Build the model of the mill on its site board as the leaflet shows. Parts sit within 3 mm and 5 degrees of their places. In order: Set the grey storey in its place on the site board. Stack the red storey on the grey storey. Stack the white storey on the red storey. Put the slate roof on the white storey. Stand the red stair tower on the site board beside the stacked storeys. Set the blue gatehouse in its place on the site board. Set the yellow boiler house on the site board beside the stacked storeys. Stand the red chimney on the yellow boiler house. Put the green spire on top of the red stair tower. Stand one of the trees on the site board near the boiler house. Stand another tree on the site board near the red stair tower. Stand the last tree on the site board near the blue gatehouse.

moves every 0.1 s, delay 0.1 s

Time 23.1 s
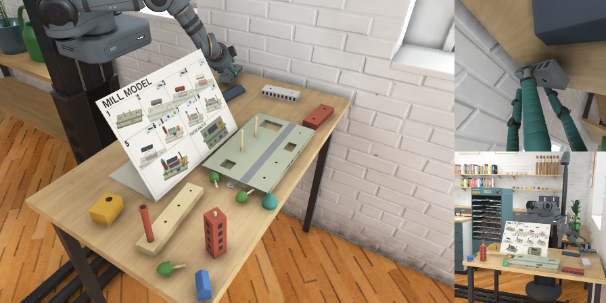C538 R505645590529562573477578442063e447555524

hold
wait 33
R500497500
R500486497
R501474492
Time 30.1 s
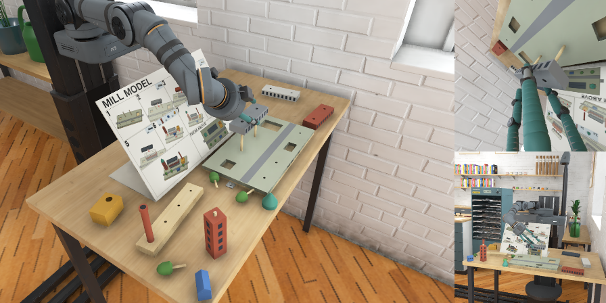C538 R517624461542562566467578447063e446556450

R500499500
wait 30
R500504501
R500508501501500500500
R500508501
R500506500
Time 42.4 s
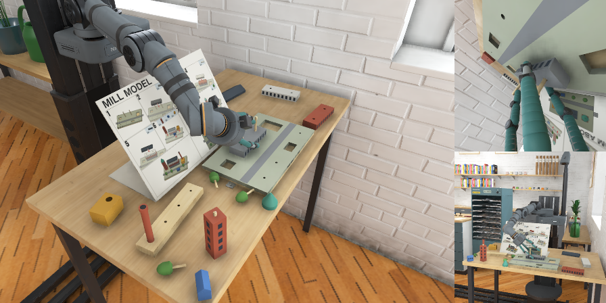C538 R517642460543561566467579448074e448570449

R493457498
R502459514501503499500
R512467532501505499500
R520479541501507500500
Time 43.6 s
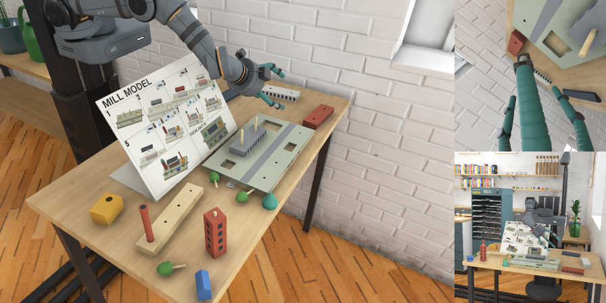C538 R544625496562557554456582463111e455549475

R547507525500509498500
R548507521500510498500
R549507519501510498500
R551507514501509498500
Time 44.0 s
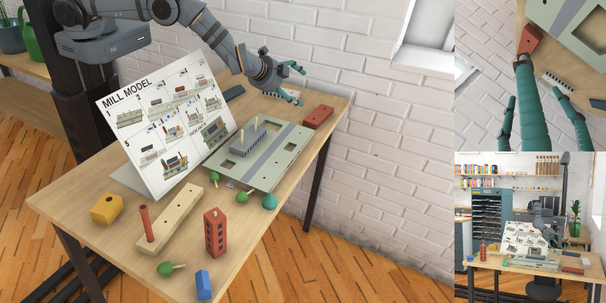C538 R564628506569556546453583470111e467555485

R551508510500509498500
R547512505500508498500
R539514502500507498500
R526515498499505498500
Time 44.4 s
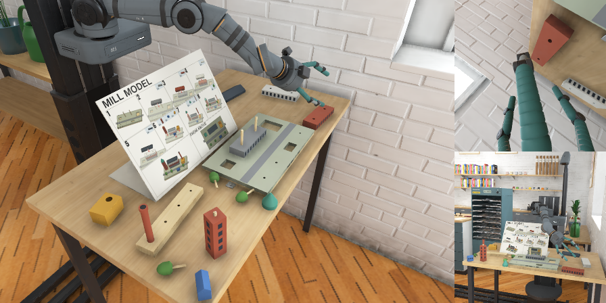C538 R585632510575554539451584476111e480565492

R515514498
R506508497
R502503498500501499500
hold
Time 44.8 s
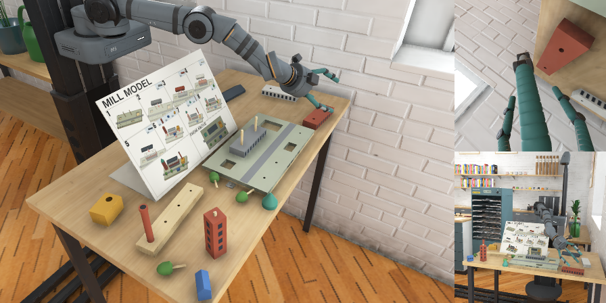C538 R590637510576553536452585477111e482570494

hold
hold
R498509499500501500496
R495518498500501500488
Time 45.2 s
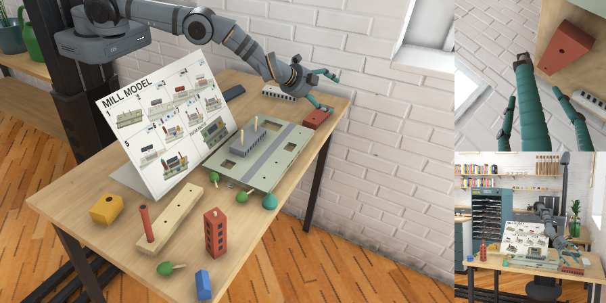C538 R590637510577553536452585478111e482571494

R496524498500501500500
R499523498500501500490
R500519500
R500513500500500500489
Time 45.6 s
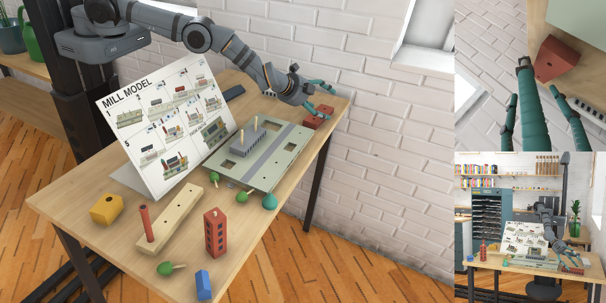C538 R589647509577553535451585478097e482579494

R499507499
R498503499500500500482
R497502499
R496503498500500500484
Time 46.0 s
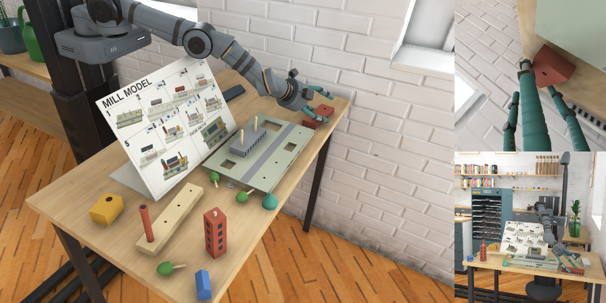C538 R588649509577553535452585478078e481581494

R497505499
R497505499
hold
R498505500
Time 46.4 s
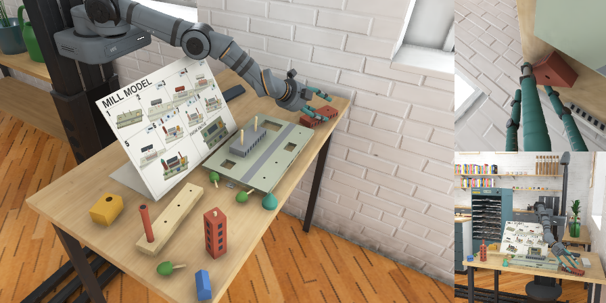C538 R587649508578552535453585478068e480581493

hold
R499505500500501501487
hold
hold
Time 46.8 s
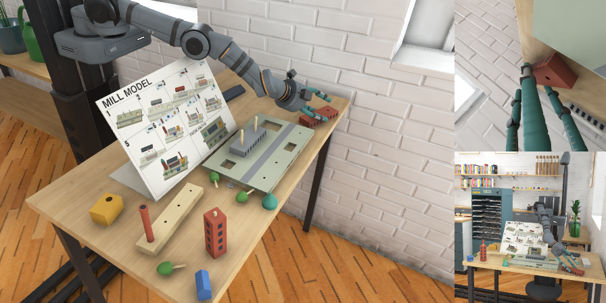C538 R587649508578552535452585478067e480582494

hold
R499504500500500501500
hold
hold
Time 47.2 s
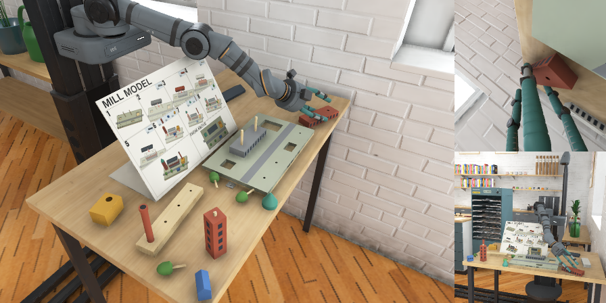C538 R587650508578553535452585478065e480581493

hold
hold
hold
hold
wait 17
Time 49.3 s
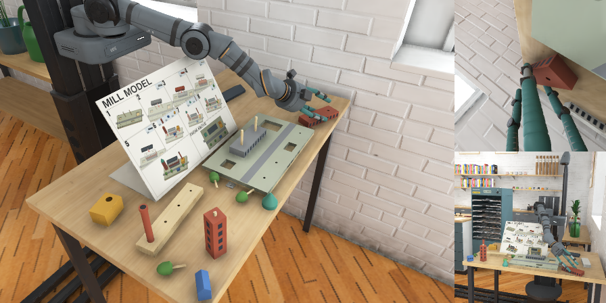C538 R587650508578552535452585478065e480581493

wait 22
R500503501
R500497501
R500491501
R500487500
R499489500
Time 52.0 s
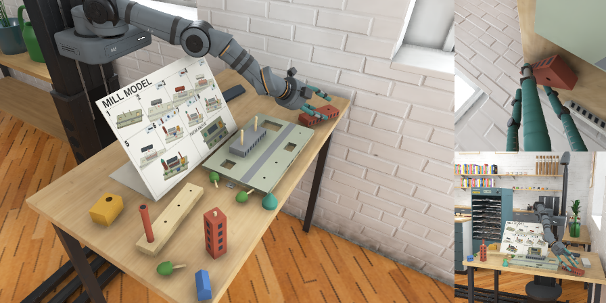C538 R587647508577553534452585478064e480578493

R500493500
hold
hold
hold
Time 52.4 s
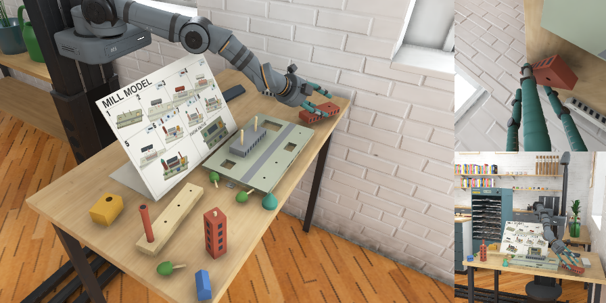C538 R587645508577553535452585478064e480577493

hold
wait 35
R498488499
R494476496500499500500
R483468489500496500500
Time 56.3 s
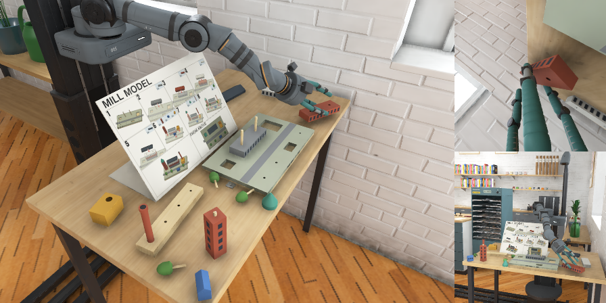C538 R586640508577553535452585478064e478572492

R474467483500494500500
R467470478501492500500
R463474476501491501500
R461478474501491501500
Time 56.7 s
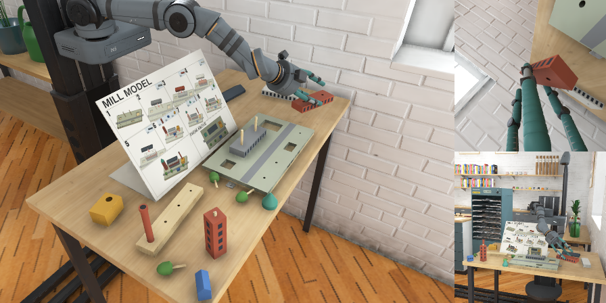C538 R573627499574553542454585474064e469559482

R460481474500491500500
R458483474500491500500
R458485473501491501500
R458486473501491501500
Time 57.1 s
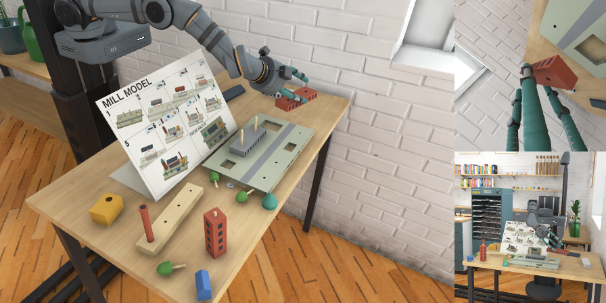C538 R555619487568553551458585468064e458551471

R458488472501490500500
R457490472500490500500
R456492471500491501500
R456496471501491501500
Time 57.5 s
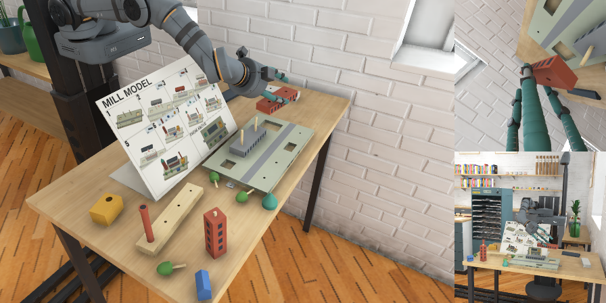C538 R537614476561553559462585463064e448548461

R457501472501490501500
R464510476501491500500
R472518482500493500500e491520484
R483520490500496500500e495520490
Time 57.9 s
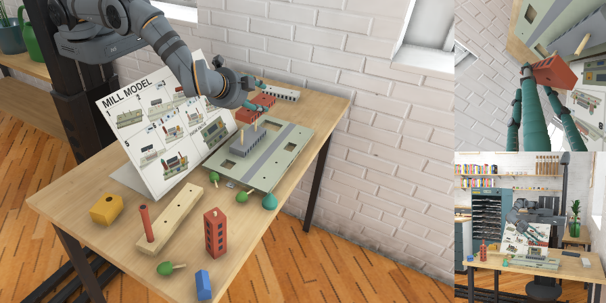C538 R521618465553552566467585460064e443553452

R492517495e499516494
R498510499
R500504500
hold
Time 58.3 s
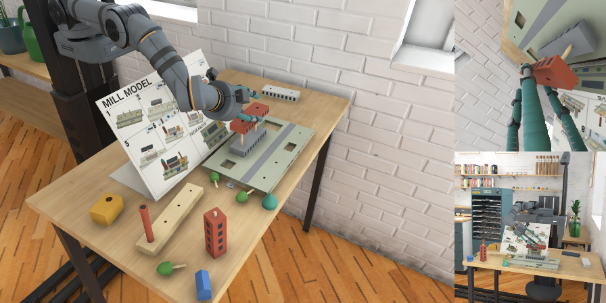C538 R520623464552552567467585459064e442557450

hold
hold
hold
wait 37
R499504499500499500500
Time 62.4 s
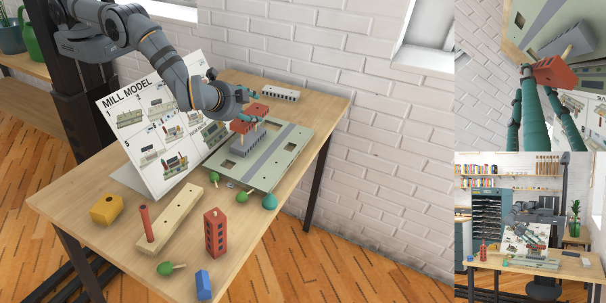C538 R519623464553552567467585459064e442557450

R499508499
R500508499
R500506500
R500503500
